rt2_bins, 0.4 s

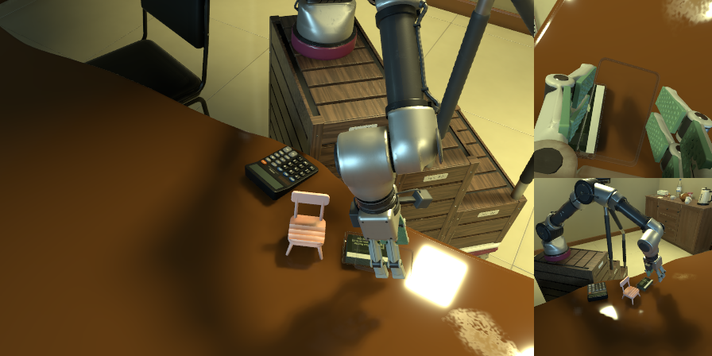R 333 628 83, -31 16 -94, 45 89 0, 65. Camera 659 1067 836, -14 -66 -74, -98 20 0

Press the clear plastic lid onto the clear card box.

0 127 91 122 129 129 145 127
